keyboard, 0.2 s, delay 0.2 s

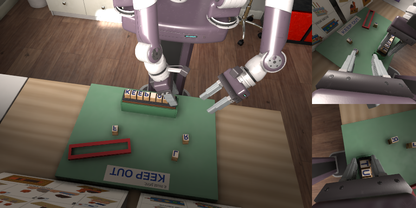R 99 652 508, 44 90 -6, -12 0 -99, 43. L 201 584 435, -69 69 -22, -31 0 95, 48. Base. Camera 765, 4 81 59, 100 -5 0

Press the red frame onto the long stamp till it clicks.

R> r10 z5 L> a5 r6 s2
